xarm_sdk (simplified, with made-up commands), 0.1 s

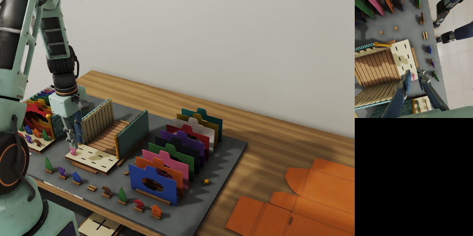R 427 204 915, 0 1 -100, -100 1 0, 20. Base. Camera -228 -503 1620, 73 38 -56, 46 -89 0
arm.set_servo_cartesian([427.4, 203.7, 915.5, -179.9, 0.3, -90.4])
arm.set_gripper_position(123)
base.move(0.0, 0.0, 0.0)

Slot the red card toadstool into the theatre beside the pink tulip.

arm.set_servo_cartesian([414.6, 154.3, 916.9, -180.0, 0.2, -90.4])
